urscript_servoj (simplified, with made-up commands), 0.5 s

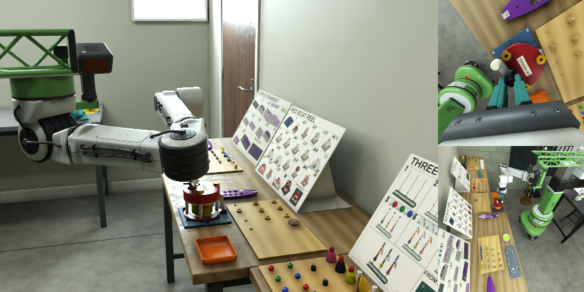R joints 49 88 -79 138 97 -99 -154, 709 64 141, 0 0 -100, 89 -46 0, 19. Torso joints 314. Base. Camera 373 -1070 564, 34 90 -27, 94 -35 -1
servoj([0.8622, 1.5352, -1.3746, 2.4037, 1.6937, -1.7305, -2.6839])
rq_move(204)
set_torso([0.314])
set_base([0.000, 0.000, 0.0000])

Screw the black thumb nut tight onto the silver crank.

servoj([0.8625, 1.5454, -1.3809, 2.4037, 1.6967, -1.7177, -2.2736])
rq_move(254)
set_base([0.000, 0.000, 0.0002])
